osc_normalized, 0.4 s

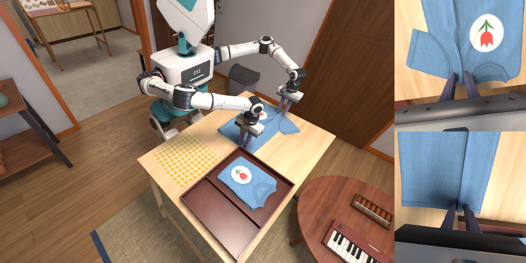R 519 -8 775, 0 0 -100, 100 1 0, 25. L 519 372 774, 0 0 -100, -100 -1 0, 25. Base. Camera 806 -603 1504, -51 47 -72, 67 74 1

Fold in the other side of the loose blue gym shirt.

[0.000, 0.003, 0.000, -0.004, 0.006, 0.001, 0.73, 0.001, 0.003, -0.003, 0.000, 0.000, 0.000, 0.74, 0.000, 0.000, 0.000]
